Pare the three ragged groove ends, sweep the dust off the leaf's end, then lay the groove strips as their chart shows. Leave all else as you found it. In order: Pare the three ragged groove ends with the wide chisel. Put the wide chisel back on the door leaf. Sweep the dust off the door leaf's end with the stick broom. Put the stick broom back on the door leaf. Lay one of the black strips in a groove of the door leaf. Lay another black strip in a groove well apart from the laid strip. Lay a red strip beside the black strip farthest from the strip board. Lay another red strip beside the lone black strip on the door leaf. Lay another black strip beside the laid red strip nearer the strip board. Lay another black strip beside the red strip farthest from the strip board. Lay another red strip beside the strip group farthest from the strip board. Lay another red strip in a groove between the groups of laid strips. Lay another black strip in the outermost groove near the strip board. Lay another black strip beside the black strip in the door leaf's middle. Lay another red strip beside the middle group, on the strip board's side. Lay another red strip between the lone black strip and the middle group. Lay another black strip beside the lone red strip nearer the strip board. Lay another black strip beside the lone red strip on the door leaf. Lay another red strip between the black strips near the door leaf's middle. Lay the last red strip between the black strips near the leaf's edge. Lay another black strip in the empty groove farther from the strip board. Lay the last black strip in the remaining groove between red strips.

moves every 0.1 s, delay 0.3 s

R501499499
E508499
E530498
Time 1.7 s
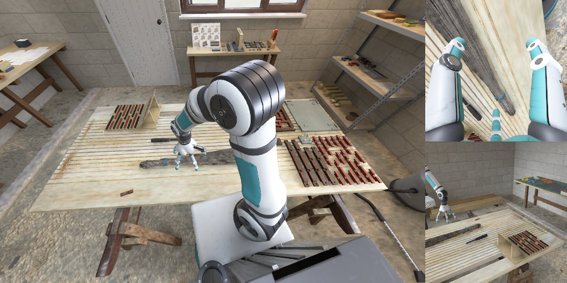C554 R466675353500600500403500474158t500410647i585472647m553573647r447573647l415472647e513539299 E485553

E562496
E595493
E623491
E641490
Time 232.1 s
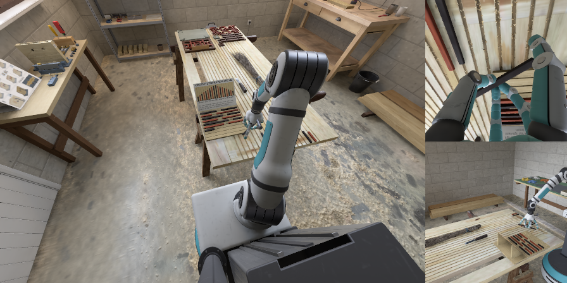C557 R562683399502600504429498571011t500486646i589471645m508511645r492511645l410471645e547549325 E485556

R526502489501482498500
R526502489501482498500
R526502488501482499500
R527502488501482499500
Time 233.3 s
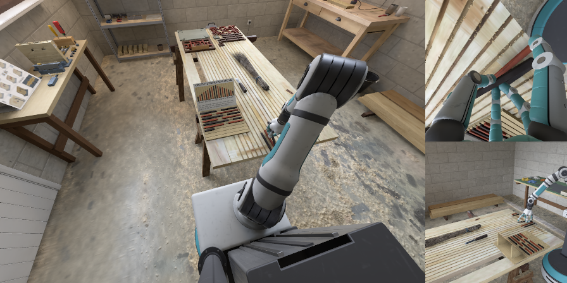C557 R598688385501599510400502491011t500486646i589471645m508511646r492511645l410471645e563550319 E485556

R503506497501497499500
R500503499
Rm501493497r500493497
R500499499
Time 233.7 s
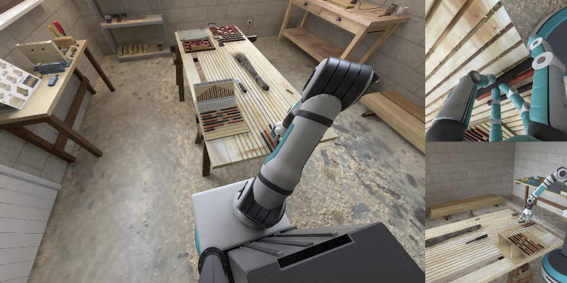C557 R604691382500599511403503477011t500486646i589471645m508511646r492511645l410471645e567552319 E485556

hold
hold
hold
R499498499
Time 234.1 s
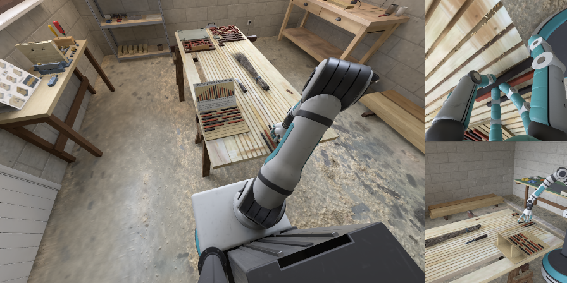C557 R604692382501599512403504476011t500486646i589471645m508511646r491511645l410471645e567552320 E485556

hold
R499499499
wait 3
R499501500
R499504500
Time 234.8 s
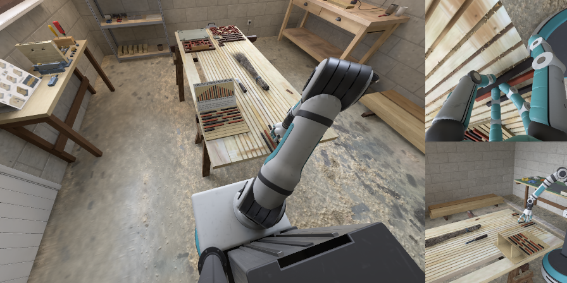C557 R604692382501599512403504476011t500486646i589471645m508511646r491511645l410471645e567552319 E485556

R499505500
R500504500
R502503500
R503502500t500508495m501495498
R501502499498500500500
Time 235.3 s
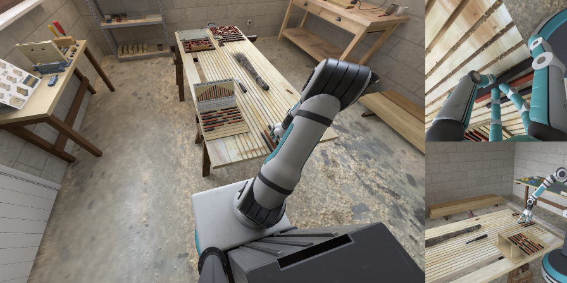C557 R604693382501599512403504476011t500486646i589471645m508511646r491511645l410471645e568553320 E485556

R498503499496500499500
R499503499496500499500
R501501500497500499500
R500500500498500499500
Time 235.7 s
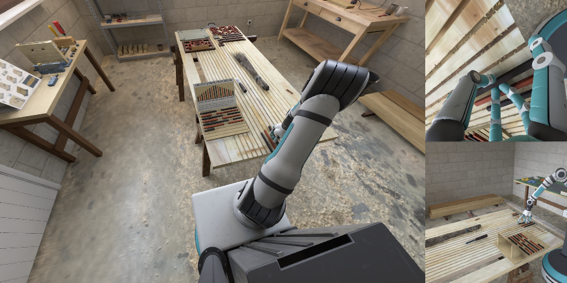C557 R605695383501599511403503476012t500486646i589471645m508511646r491511645l410471645e569554322 E485556

R499500499499500499500t500506497m501496499r500495498
R499500499499500500500t500502499m500499499r500498499
Rt500499500m500501500r500501500
Rm501501500r499501500
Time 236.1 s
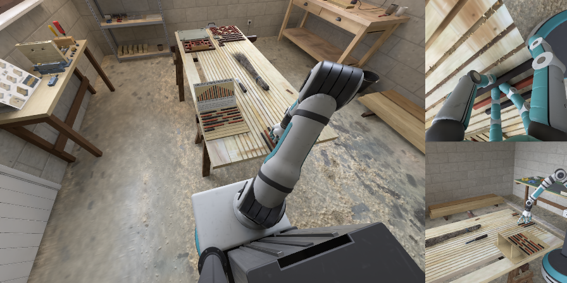C557 R605696383502600505403503476012t500486645i589471645m508511645r491511645l410471645e568555323 E485556

hold
R500499499t500499500m502501501r499501500
hold
R500498499m502501501
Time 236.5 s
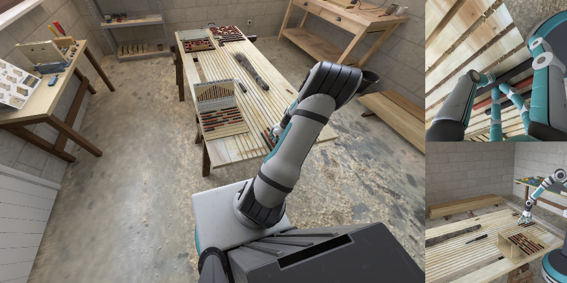C557 R604696383502600504403503476014t500484646i589471645m508511645r491512645l410471645e568556324 E485556

R499497499r500499500
Rm501501500
hold
Ri508498496m500501500r500501500l492498496
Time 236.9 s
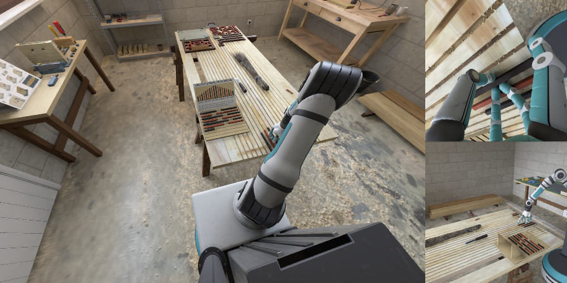C557 R604696383502600504403503476016t500483646i589471645m509512646r490513645l410471645e568556324 E485556

hold
Ri506498497l494498497
R500498499
R500495499
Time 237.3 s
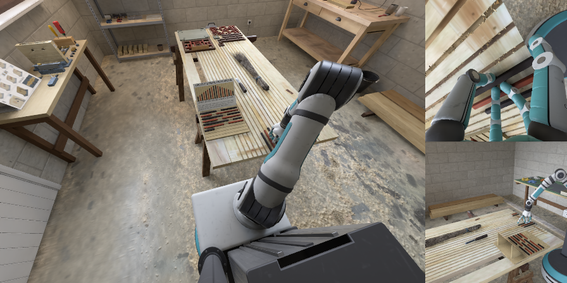C557 R604696383502600504403503476016t500483646i591470644m510513646r490512645l409470644e568555324 E485556

R500490499t500499500i505498497m501501500l496498497
R498486499500501500500i510497493r500501501l490497493
R494484500500503500500i512496491m500501501l488496491
R487483501500506500500t500499501i510497492m500501501r499501501l490497492
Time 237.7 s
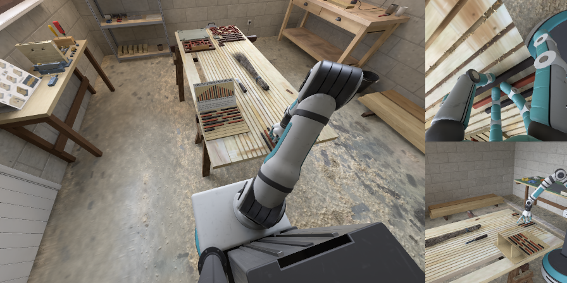C557 R604695383502600505403503476017t500483646i597469641m510513646r490513645l403469641e568555323 E485556

R476487503500511500500l494498495
R466492505500515501500i504499497l496499497
R461495506500518501500l498499498
R460496506500519501500
